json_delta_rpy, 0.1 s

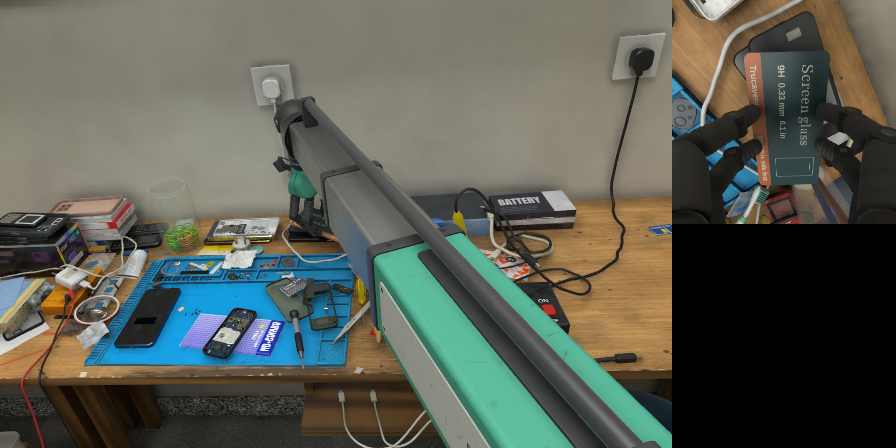R 345 -828 56, -6 -16 -99, -54 -83 17, 48, tips 18 -28 146, 18 37 147, -18 37 147, -18 -30 146. Camera 196 73 603, 11 -84 -53, -99 -7 -10

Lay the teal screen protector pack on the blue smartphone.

{"arm": {"position": {"x": 0.1, "y": 0.0, "z": 10.0}, "rotation": {"roll": -0.1, "pitch": 0.1, "yaw": 0.0}, "grip": 0.26}}
